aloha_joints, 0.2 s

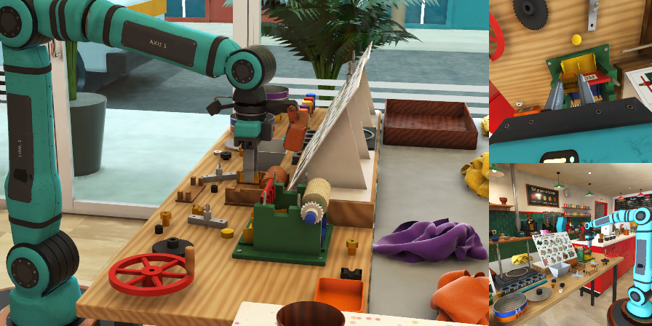R joints 14 -4 106 0 78 -10, 597 -136 940, 0 0 -100, 7 100 0, 27. Base. Camera 783 -1575 1414, -13 95 -30, 99 14 1
[0.251, -0.067, 1.849, 0.004, 1.356, -0.180, 0.24, 0.000, 0.000, 0.000]

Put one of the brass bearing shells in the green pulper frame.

[0.290, 0.026, 1.741, 0.005, 1.372, -0.230, 0.00, 0.000, 0.000, 0.000]
